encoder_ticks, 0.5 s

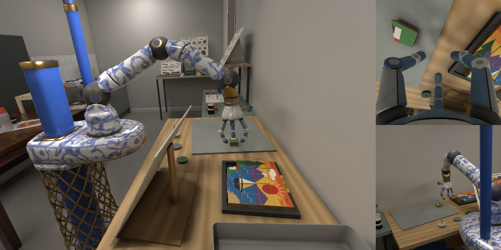R joints -19 54 -34 75 29 55 75, 645 -23 80, 7 -7 -99, -7 -100 6, 58, tips 0 -37 146, 32 18 147, -32 18 147. Torso joints 590. Base. Camera 531 -817 448, -10 93 -35, 99 8 -6
1830,2663,1657,2904,2377,2673,2907,58,0,-37,146,32,18,147,-32,18,147,590,0,0,2048

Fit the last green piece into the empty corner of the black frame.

1806,2738,1683,2744,2395,2801,3039,58,0,-37,147,32,18,147,-33,19,147,590,0,0,2048
